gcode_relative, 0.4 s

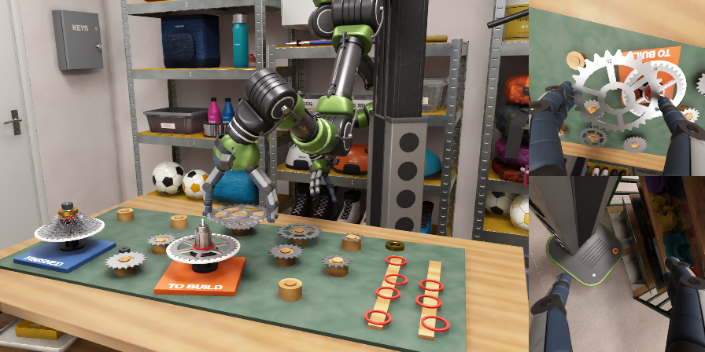R 92 -142 844, -4 56 -82, 63 66 42, 126, tips 0 -75 146, 12 74 147, -12 74 147. L 422 666 1062, -1 1 -100, 94 -34 -1, 117, tips 0 67 146, 12 -67 147, -12 -67 147. Base. Camera 427 1541 1352, -6 -97 -24, -100 7 -2

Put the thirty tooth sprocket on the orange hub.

T1 G91 G1 X0.4 Y-0.1 Z-0.1
T2 G91 G1 X58.6 Y-42.2 Z-24.0 A0.0 B0.2 C-3.2 S102.6
